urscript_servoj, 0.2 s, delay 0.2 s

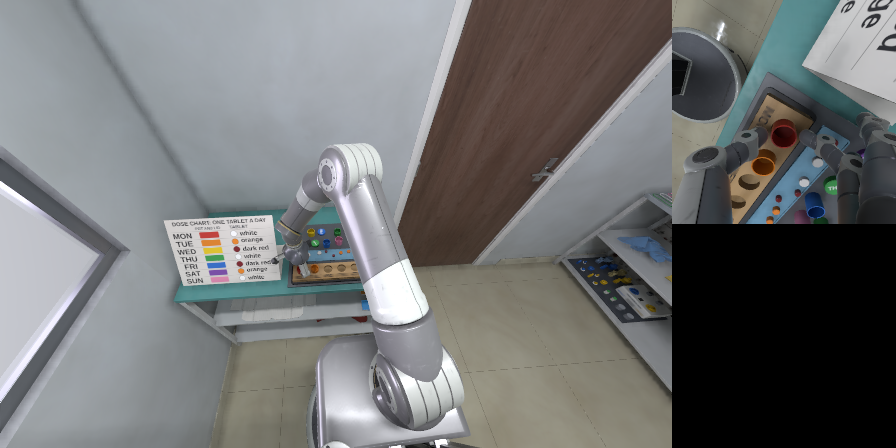R joints -14 50 19 105 -39 35 17, 523 255 59, 0 0 -100, 90 44 0, 42, tips 0 -34 176, 30 101 173, 0 31 178, -30 101 174. Torso joints 874. Base. Camera 17 149 920, 65 -6 -76, -10 -100 0
servoj([-0.2382, 0.8768, 0.3275, 1.8279, -0.6764, 0.6068, 0.3021])
rq_move(185)
set_thumb([0.000, -0.034, 0.176])
set_index([0.030, 0.101, 0.173])
set_middle([0.000, 0.031, 0.178])
set_ring([-0.030, 0.101, 0.174])
set_torso([0.874])
set_base([0.000, 0.000, 0.0000])

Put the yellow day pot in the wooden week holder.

servoj([-0.2225, 0.8485, 0.3431, 1.8293, -0.6695, 0.6398, 0.2744])
rq_move(181)
set_thumb([0.000, -0.035, 0.176])
set_index([0.030, 0.123, 0.158])
set_middle([0.000, 0.033, 0.178])
set_ring([-0.030, 0.124, 0.158])
set_base([0.000, 0.000, -0.0001])
